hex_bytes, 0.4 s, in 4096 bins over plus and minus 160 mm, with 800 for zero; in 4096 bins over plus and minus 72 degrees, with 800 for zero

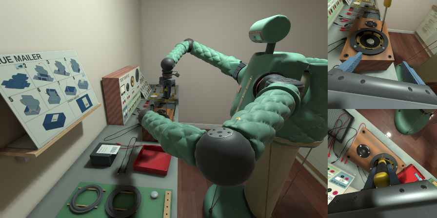R 23 341 1040, -1 100 1, 70 1 -71, 29. L -22 459 861, 29 53 80, 94 0 -35, 110. Base. Camera 1443, 0 40 92, 100 -1 0

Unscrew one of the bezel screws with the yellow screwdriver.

7FC8058007F97FC2A4D3C800800800800800800000800800800
